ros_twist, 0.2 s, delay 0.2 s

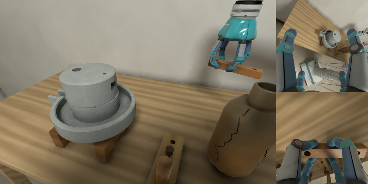R 446 -397 195, 1 -1 -100, -93 37 -1, 30, tips 0 -21 122, 22 0 122, 0 22 122, -23 0 122. L 412 492 455, 44 -69 -58, 36 -45 82, 126, tips 0 73 123, 73 0 123, 0 -73 123, -73 0 123. Base. Head -18 32. Camera 160 -27 337, 81 -26 -53, -30 -95 0

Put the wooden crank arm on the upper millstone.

right_twist: {linear: {x: 0.002, y: 0.002, z: 0.001}, angular: {x: 0.00, y: 0.00, z: 0.00}}
right_gripper: {position: 0.015}
right_thumb: {thumb_x: 0.000, thumb_y: 0.000, thumb_z: 0.000}
right_index: {index_x: 0.002, index_y: 0.005, index_z: 0.005}
right_middle: {middle_x: 0.000, middle_y: 0.000, middle_z: -0.005}
right_ring: {ring_x: 0.001, ring_y: 0.005, ring_z: 0.000}
left_twist: {linear: {x: -0.006, y: 0.003, z: 0.003}, angular: {x: 0.00, y: 0.00, z: 0.00}}
left_gripper: {position: 0.126}
left_thumb: {thumb_x: 0.000, thumb_y: 0.000, thumb_z: 0.000}
left_index: {index_x: 0.000, index_y: 0.000, index_z: 0.000}
left_middle: {middle_x: 0.000, middle_y: 0.000, middle_z: 0.000}
left_ring: {ring_x: 0.000, ring_y: 0.000, ring_z: 0.000}
cmd_vel: {linear: {x: 0.002, y: 0.001}, angular: {z: -0.01}}
head: {pan: 0.00, tilt: 0.00}
